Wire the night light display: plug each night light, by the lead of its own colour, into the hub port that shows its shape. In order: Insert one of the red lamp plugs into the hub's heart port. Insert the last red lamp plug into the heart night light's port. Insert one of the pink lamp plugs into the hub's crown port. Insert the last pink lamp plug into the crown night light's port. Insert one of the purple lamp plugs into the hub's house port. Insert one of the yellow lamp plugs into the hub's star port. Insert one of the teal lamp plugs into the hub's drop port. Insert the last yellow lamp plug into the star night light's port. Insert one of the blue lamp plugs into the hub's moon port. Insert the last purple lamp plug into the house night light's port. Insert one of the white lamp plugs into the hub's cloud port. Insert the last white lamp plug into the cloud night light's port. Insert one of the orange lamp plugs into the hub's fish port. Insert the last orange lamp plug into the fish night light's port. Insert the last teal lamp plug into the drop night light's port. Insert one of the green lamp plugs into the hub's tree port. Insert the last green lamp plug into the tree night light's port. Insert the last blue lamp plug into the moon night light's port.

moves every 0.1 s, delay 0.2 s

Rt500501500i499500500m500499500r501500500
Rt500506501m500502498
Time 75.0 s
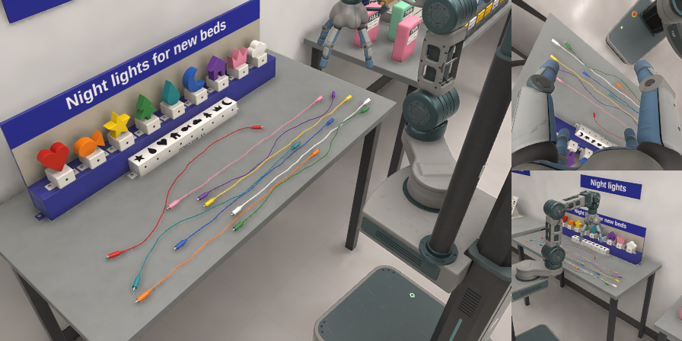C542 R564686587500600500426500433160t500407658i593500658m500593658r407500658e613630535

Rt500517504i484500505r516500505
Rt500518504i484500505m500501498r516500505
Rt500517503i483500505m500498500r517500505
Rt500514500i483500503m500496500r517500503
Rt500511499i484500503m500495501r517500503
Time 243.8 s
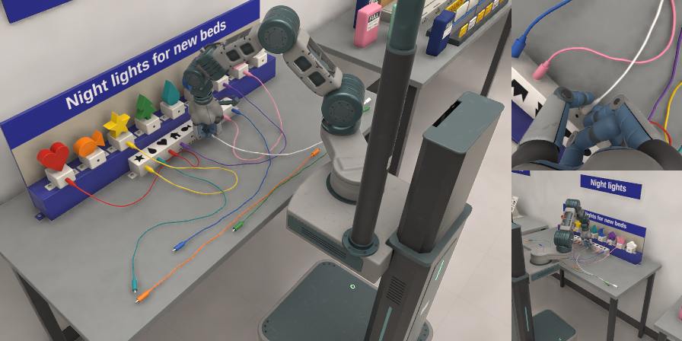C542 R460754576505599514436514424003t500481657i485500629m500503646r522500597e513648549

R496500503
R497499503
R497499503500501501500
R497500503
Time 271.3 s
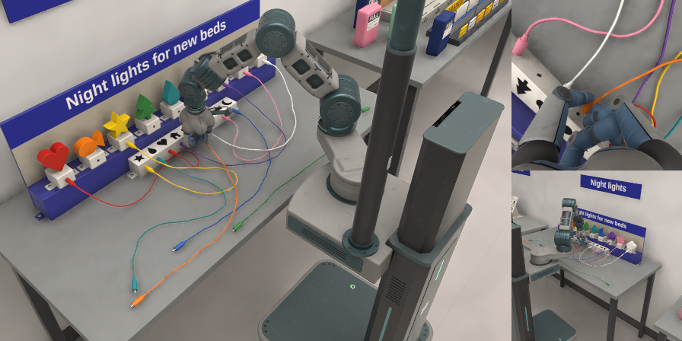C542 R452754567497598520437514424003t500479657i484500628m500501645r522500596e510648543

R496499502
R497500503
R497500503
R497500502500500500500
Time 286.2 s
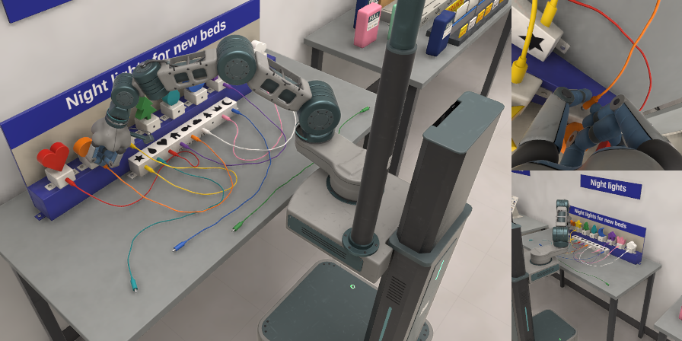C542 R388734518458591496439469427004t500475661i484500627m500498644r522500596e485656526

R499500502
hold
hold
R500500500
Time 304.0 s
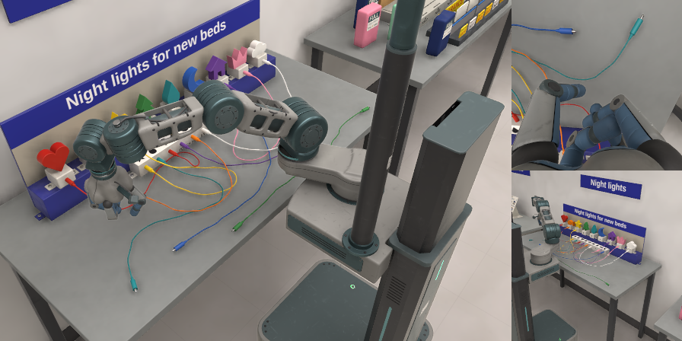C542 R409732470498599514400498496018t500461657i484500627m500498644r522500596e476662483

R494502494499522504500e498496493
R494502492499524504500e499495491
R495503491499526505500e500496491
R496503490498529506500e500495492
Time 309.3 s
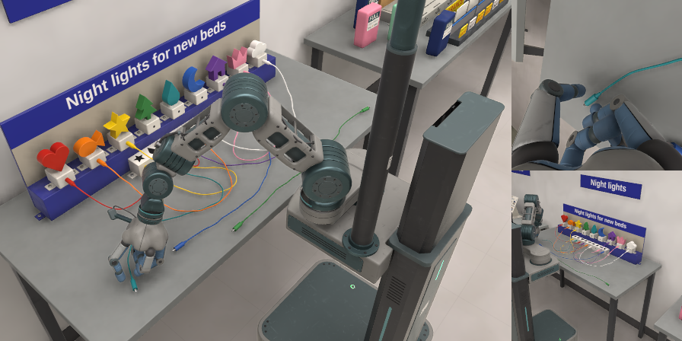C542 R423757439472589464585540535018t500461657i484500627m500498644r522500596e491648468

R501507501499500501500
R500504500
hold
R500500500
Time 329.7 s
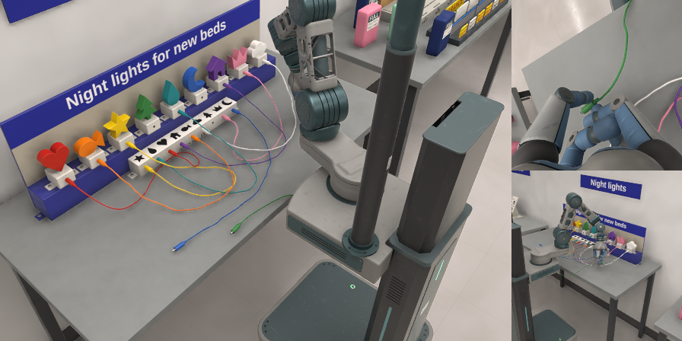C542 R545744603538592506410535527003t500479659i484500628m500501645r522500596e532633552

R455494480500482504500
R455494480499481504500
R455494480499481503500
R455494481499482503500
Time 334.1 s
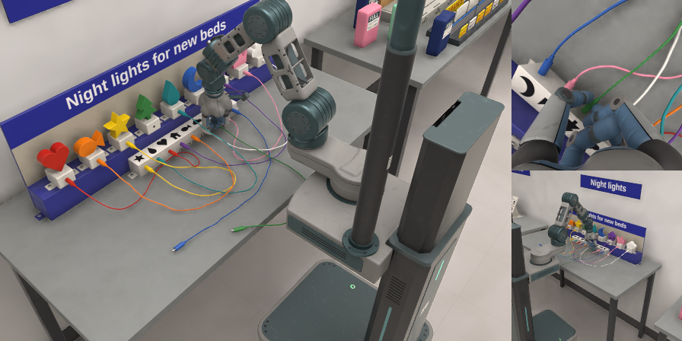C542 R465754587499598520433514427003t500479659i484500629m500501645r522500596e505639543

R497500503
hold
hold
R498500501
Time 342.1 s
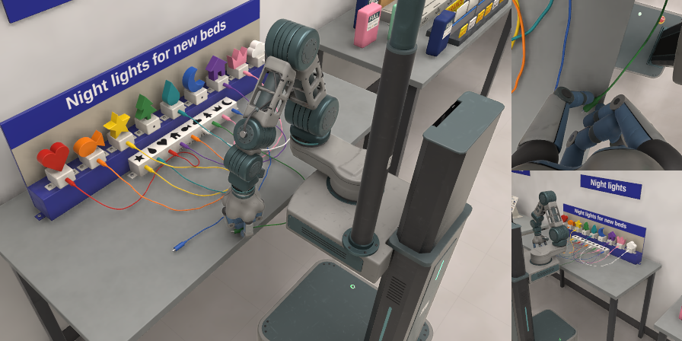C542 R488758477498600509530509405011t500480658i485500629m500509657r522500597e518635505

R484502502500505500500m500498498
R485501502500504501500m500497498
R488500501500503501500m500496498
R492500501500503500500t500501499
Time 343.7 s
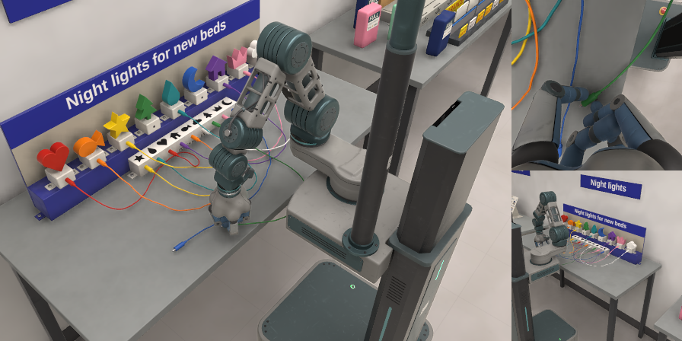C542 R480758479498600509522509403014t500465655i485500629m500498651r522500597e513637504

Rt500504501m500496497
hold
hold
Rt500501500m500496497
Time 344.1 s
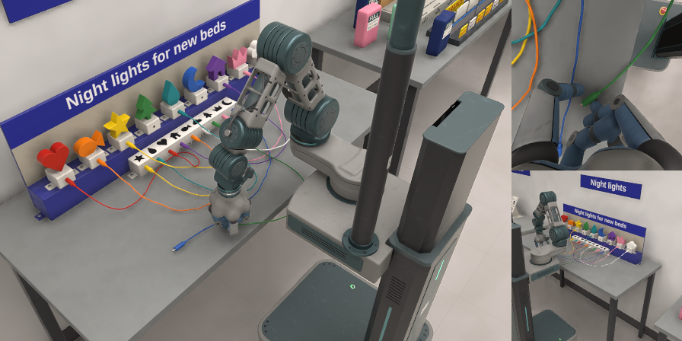C542 R480758479498600509522509403019t500460657i485500629m500498651r522500597e513637504

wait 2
R500495500
R501490500500500501500
R502486499502500503500
R503486499505501505500
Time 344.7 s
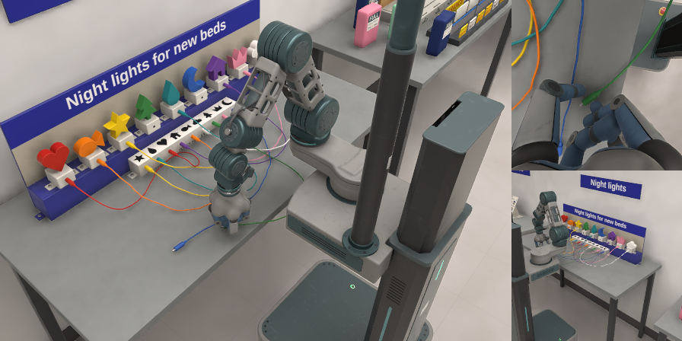C542 R480757478498600508522509403018t500461657i485500629m500497651r522500597e514637505

R504489498508502508500
R505492499511502511500
R506494499512501512500
R507495498512500512500
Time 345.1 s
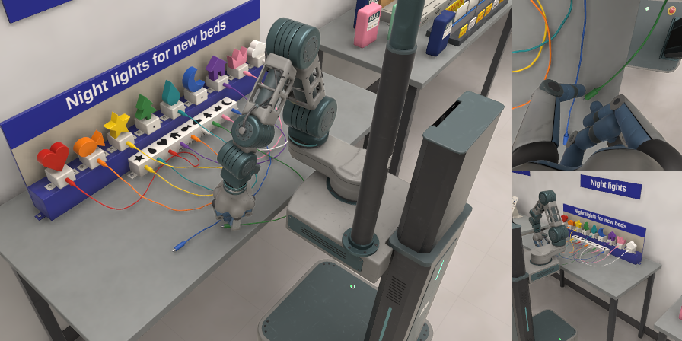C542 R481751478489598517519519404018t500461657i485500629m500497651r522500597e518634505

R508498498511500510500
R508500498510500509500
R507500499509500507500
R505500499507500506500
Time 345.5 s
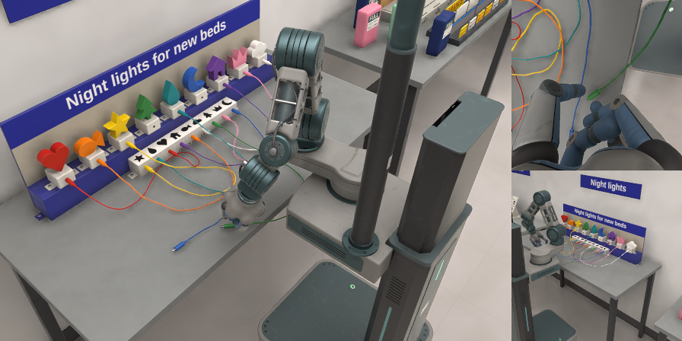C542 R483750478475591533514538408018t500461657i485500629m500497651r522500597e521635496

R503501500504500504500
R502501500502500502500
hold
R501500500
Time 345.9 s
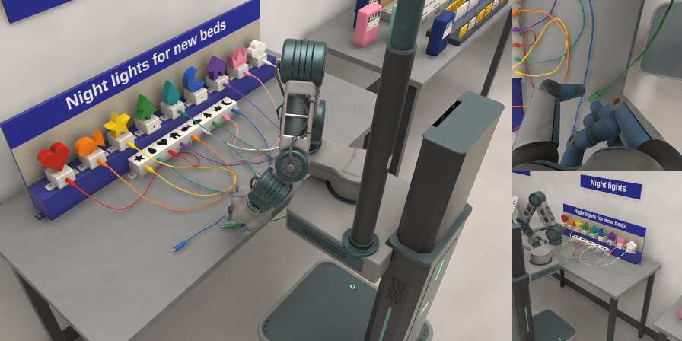C542 R485750478468585541510546412018t500461657i485500629m500497651r522500597e523636488

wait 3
Rm500496496
hold
hold
Rm500496495
Rm500495495
Rm500495495
Rm500494494
hold
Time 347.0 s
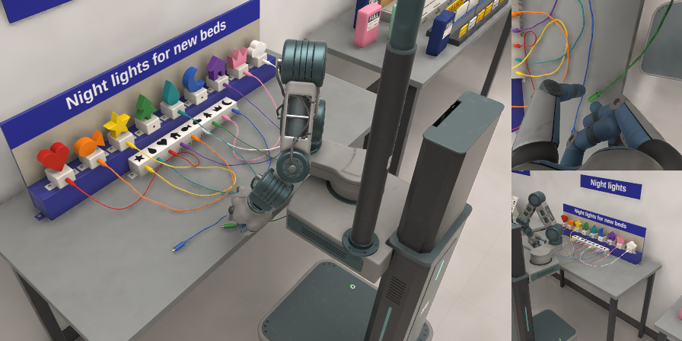C542 R485750478468585541510547412017t500461657i484500628m500497648r522500596e523637487

Rm500494494
Rm500494494
Rm500493494
Rm500493493
hold
R498503500
R496508500m500493493
R494515501
R493520502501500500500m500493493
R494520501m500492492
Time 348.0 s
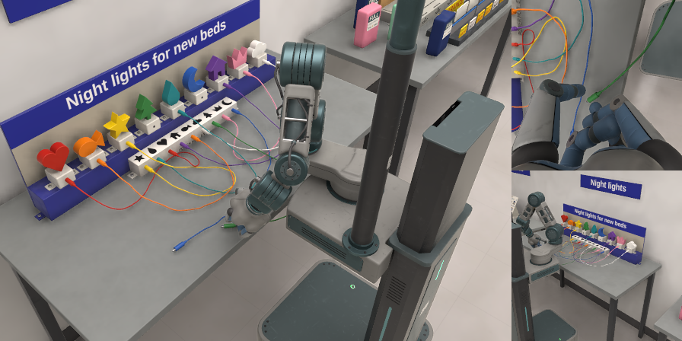C542 R484752478468585542510547412016t500461657i484500627m500496646r522500596e522637486

R497517500
R499512500
R500507500m500492492
R500503500
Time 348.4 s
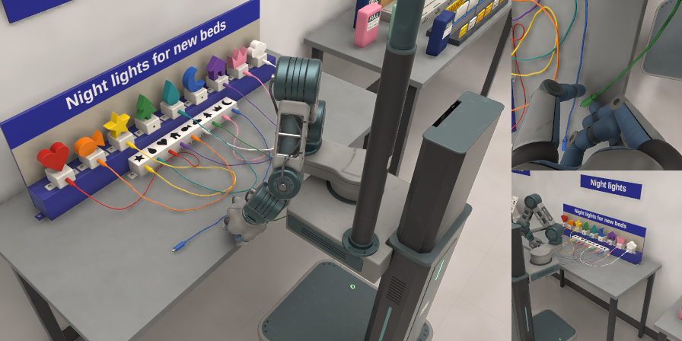C542 R482760479468585543510548413016t500461657i484500627m500496645r522500596e519642479

hold
Rm500492492
hold
Rt500511500
Rt500513501
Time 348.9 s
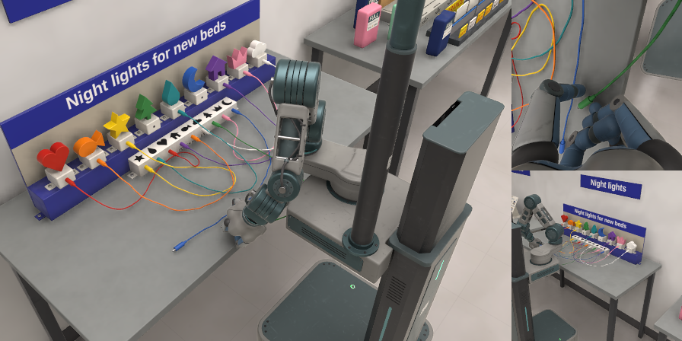C542 R482761478468585542510547413016t500461657i483500626m500496645r522500596e519643478

Rt500513501
Rt500509500
Rt500513498
Rt500516496
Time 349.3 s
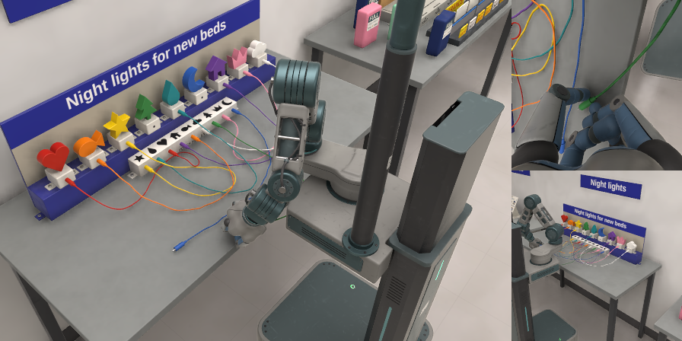C542 R482761479468585542510548413005t500472659i483500626m500496644r522500596e519643478

Rt500519493
Rt500521490m500491491
Rt500521489m500490491
Rt500519489m500488490
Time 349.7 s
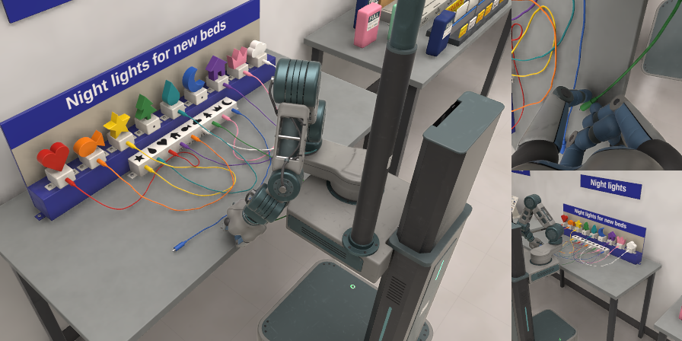C542 R482761479468584543510548413003t500476660i484500627m500498645r522500596e519643478

hold
Rt500516490
hold
R500501499t500517490
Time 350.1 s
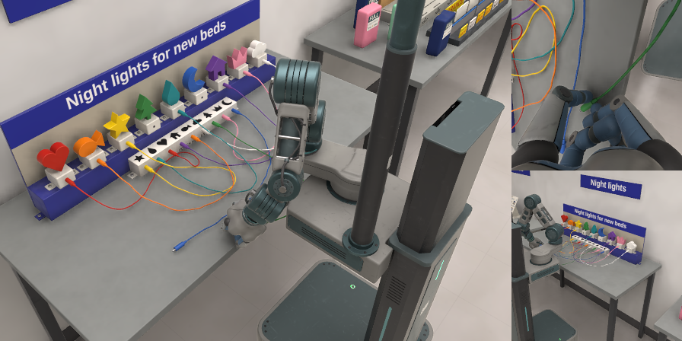C542 R482761479468584543510548413002t500477658i484500628m500499645r522500596e519643478

R500496499t500518490
R499490500499500500500
R496480506498503500500
R490472513496507500500
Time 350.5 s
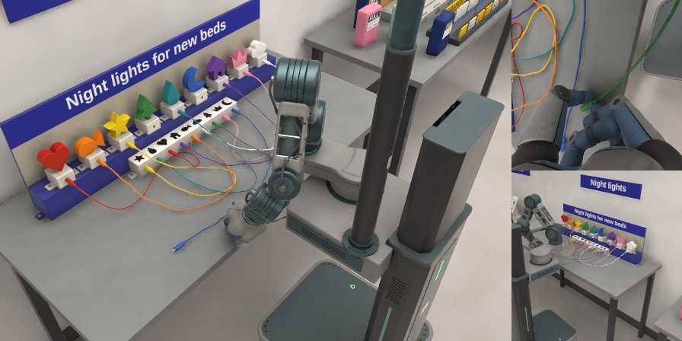C542 R482760478468585542510547413003t500478656i484500628m500499646r522500596e519642478

R482471524493510499500
R475474533492512499500
R471478539491513500500
R470482541491513501500
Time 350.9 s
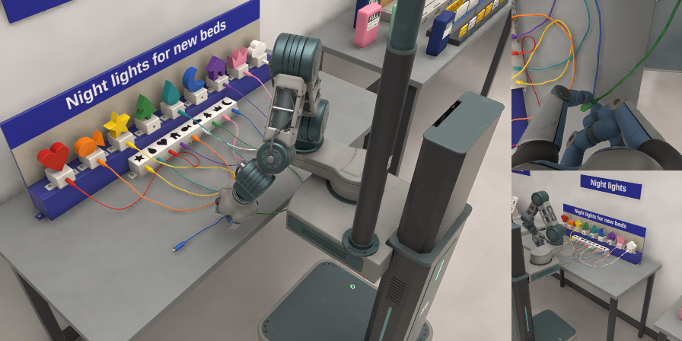C542 R477749486473588538501540408003t500478656i484500628m500500646r522500596e520636492

R470485542491513502500
R470487542491513502500
R469487541491513502500
R469486542492513503500
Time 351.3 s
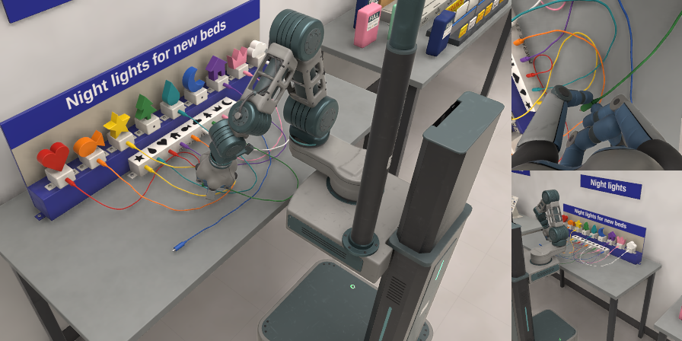C542 R465741504478593531482527405003t500478656i484500628m500500646r522500596e521632511

R470486542492513503500
R470487542492513504500
R470487542492513504500
R471487543492513504500
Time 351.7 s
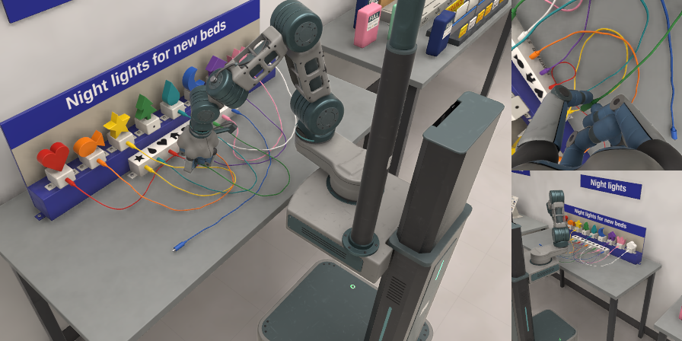C542 R452736522480595523462514408003t500478656i484500628m500500646r522500596e521632521

R470487543492513505500
R471490541492513505500
R472499536493512505500
R473508529495510505500
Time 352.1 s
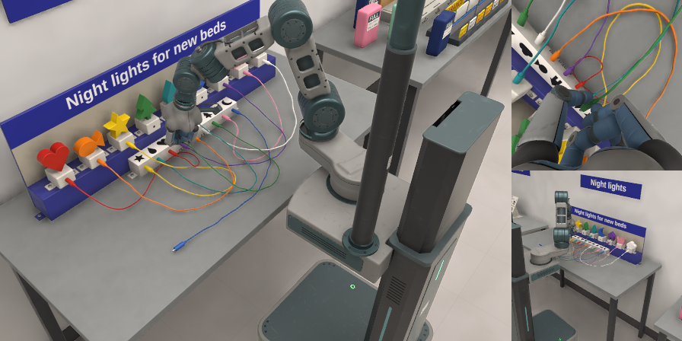C542 R439730540478596515445501417003t500478656i484500628m500500646r522500596e518634529

R477511522497506504500
R482509516499503502500
R488506510
R493504504500500501500
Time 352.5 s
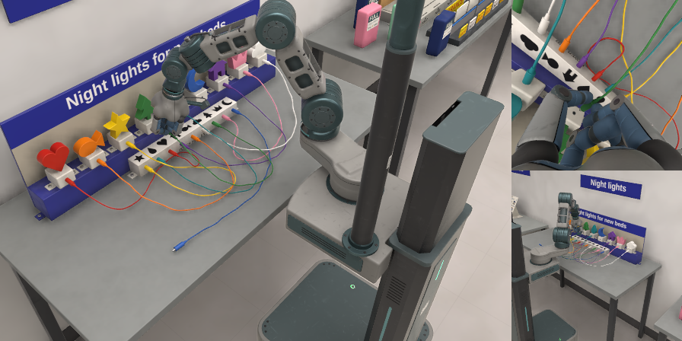C542 R429733552475596512435492424003t500478656i484500628m500500646r522500596e510638535

R497502501
R499500501
hold
hold
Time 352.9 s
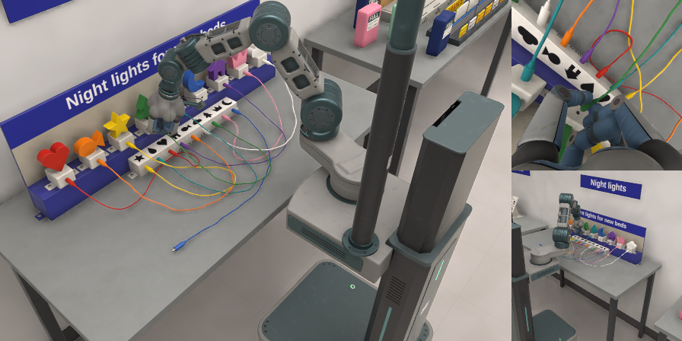C542 R426734554474596512435491425003t500478656i484500628m500500646r522500596e507640537

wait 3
R498500502500498500500
R496500503500496500500
R496500504
R496500503
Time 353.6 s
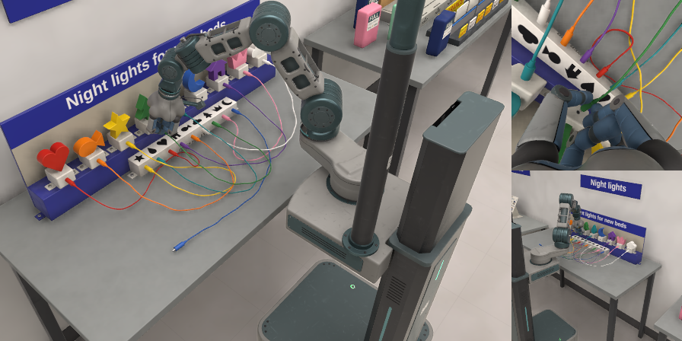C542 R426734555474596512436491424003t500478656i484500628m500500646r522500596e506640537

R497500503
R497500503
R497500503
R497500503
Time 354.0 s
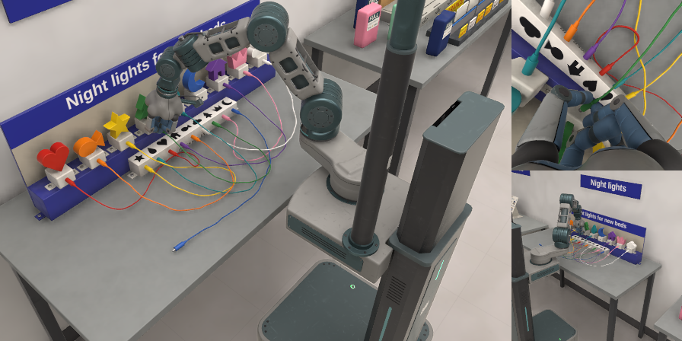C542 R424735556473596511437491422003t500478656i484500628m500500646r522500596e505641538

hold
R498500502
R498500502500500500500
hold
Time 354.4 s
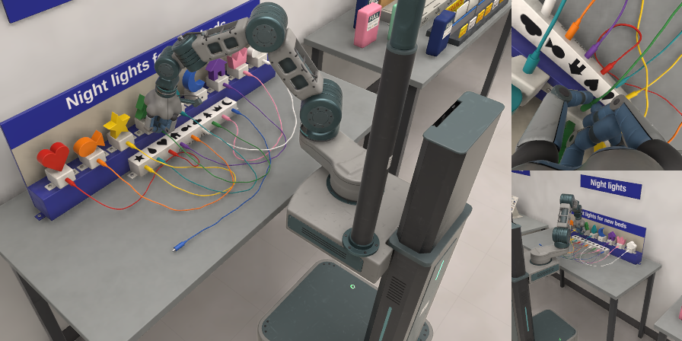C542 R423735557474596511438492422003t500478656i484500628m500500646r522500596e505641538

hold
R498500502
R497500503
R496499504
R495499504
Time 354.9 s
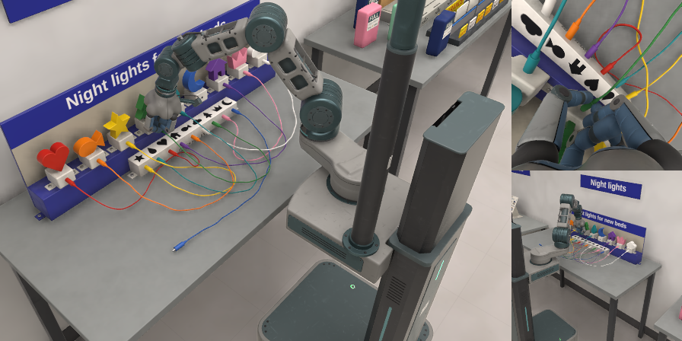C542 R423735557474596511438492422003t500478656i484500628m500500646r522500596e504641538

R496500504
hold
hold
R498500501
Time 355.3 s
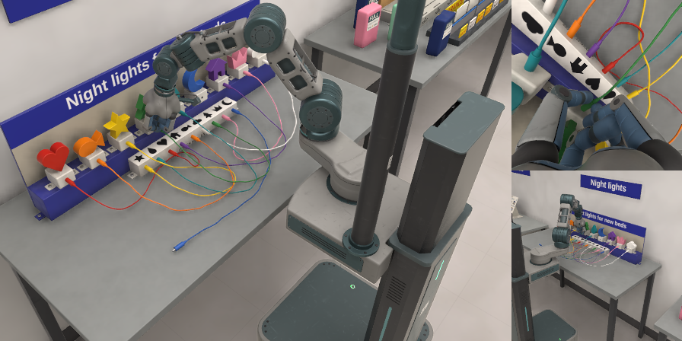C542 R422734558474596511438492422003t500478656i484500628m500500646r522500596e503642538

R500500499
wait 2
Rt500488500m500489491
Rt500490498m500488490
Rt500491497
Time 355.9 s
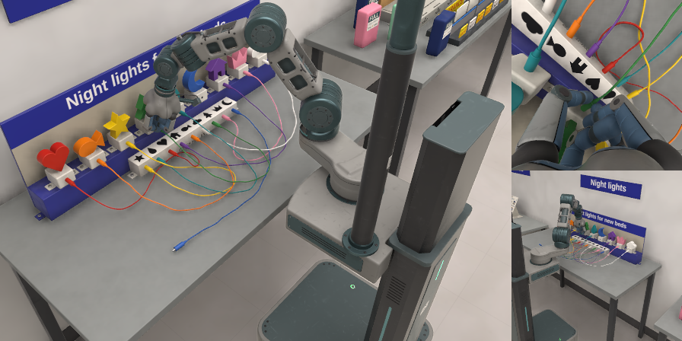C542 R422734557474596511437492422003t500478656i484500628m500500646r522500596e504642538

Rt500487499
Rt500491502
Rt500494503
hold
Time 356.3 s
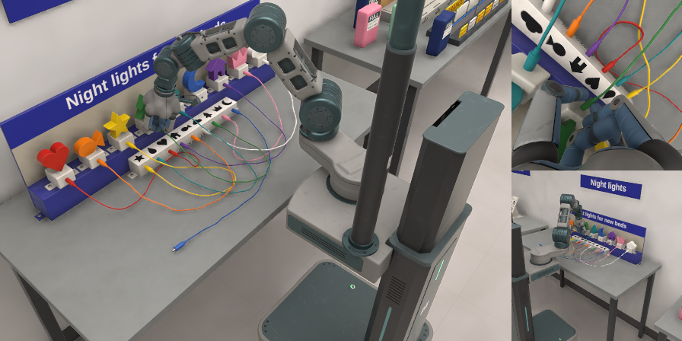C542 R422734557474596511438491422012t500467654i484500627m500498645r522500596e504642538

Rt500501501
hold
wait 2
R502496497
R505491492500499500500
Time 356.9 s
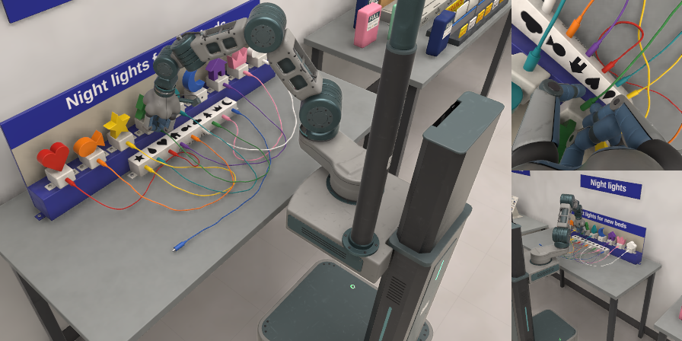C542 R422734557474596511438492422018t500461657i484500627m500498645r522500596e504642538

R509486483501496499500
R512484475502492498500
R513489468504488497500e514494488
R514496464506484497500
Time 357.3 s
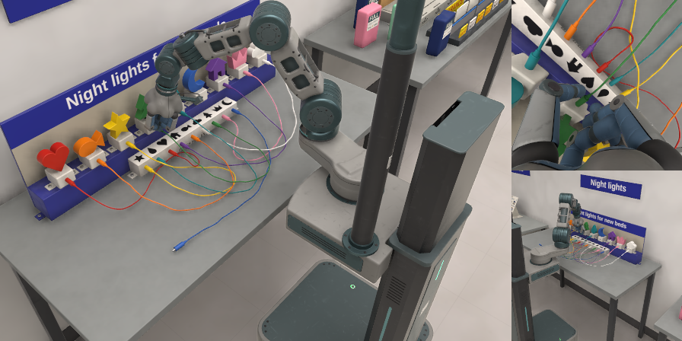C542 R425730552474596511441493420017t500461657i484500627m500497644r522500596e507639536

R514503462506482497500
R513507461506482497500
R513509462507483497500
R514509463507483498500
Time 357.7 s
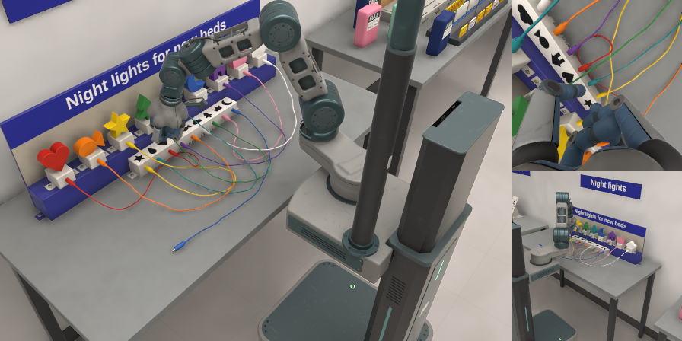C542 R431729536475596512461502408017t500461657i484500627m500497644r522500596e512637531

R514509462507482498500
R514510463507482499500
R513511463507483499500
R514511464507483500500
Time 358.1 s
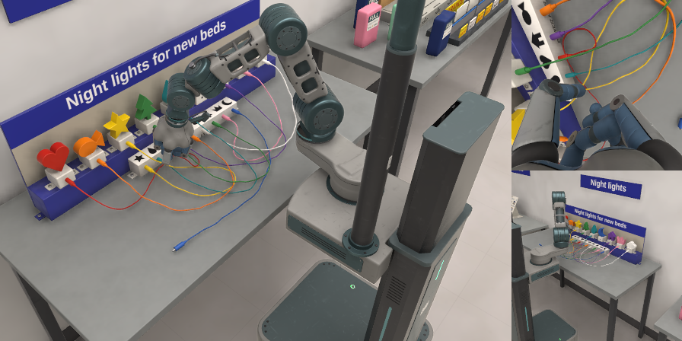C542 R436733520475595516487513402017t500461657i484500627m500497644r522500596e513635523

R514511463507482500500
R514511463506482501500
R514511464506483501500
R514511464507483501500
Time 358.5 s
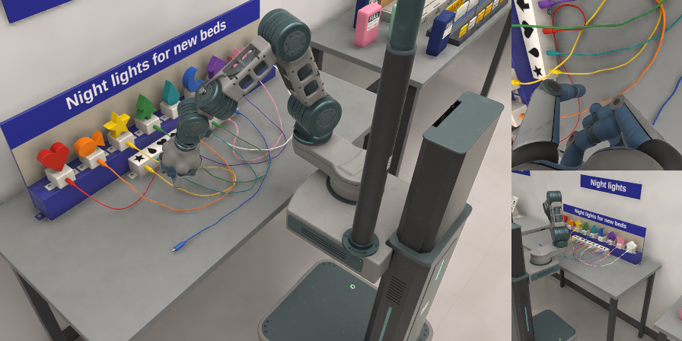C542 R441738504470594519513523404017t500461657i484500627m500497644r522500596e514635516

R514511464507482502500
R514511464506482503500
R514511465506483503500
R514511466506483504500
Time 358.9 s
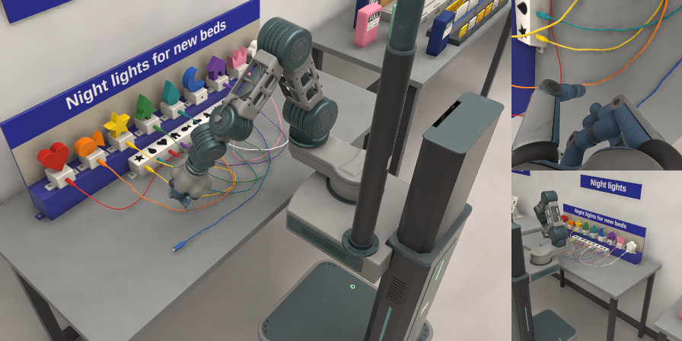C542 R447743488463591519537533413017t500461657i484500627m500497644r522500596e514635507

R513510467505484504500
R512509471504486503500
R509508476503488503500
R507506482503490502500
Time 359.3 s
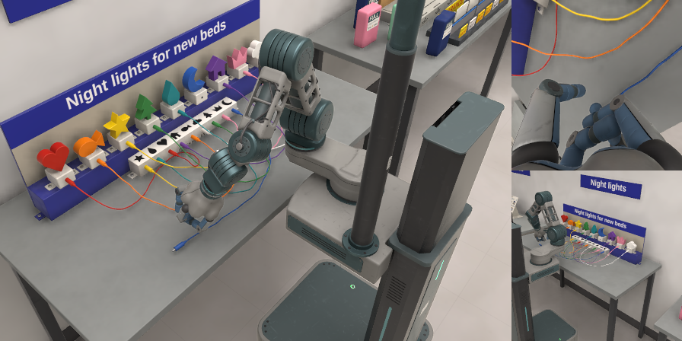C542 R452747474454587516555542428017t500461657i484500627m500497644r522500596e514637497

R505504488502494501500
R504503492501497501500
R502501496
hold
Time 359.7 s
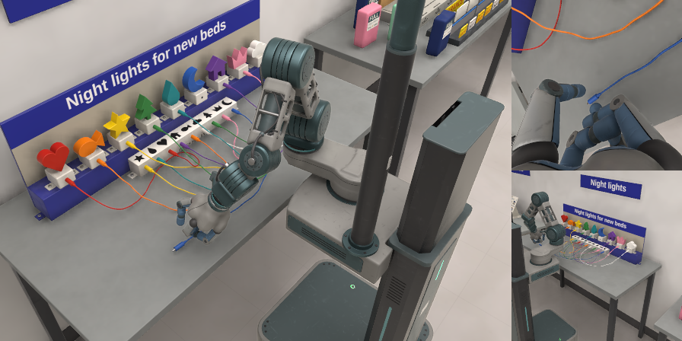C542 R454750466450585514562547437017t500461657i484500627m500497644r522500596e515638490

R500500500
hold
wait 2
R498503499500499500500
R496508498
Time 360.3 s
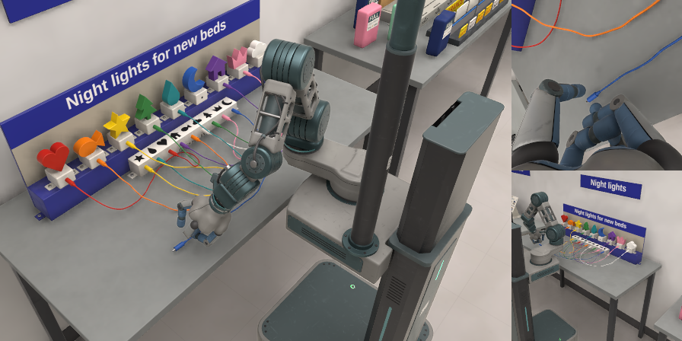C542 R455750466449585514562547437017t500461657i484500627m500497644r522500596e515639489

R493514497499499500500
R492519497499499500500
R494520498
R497517498e494512490
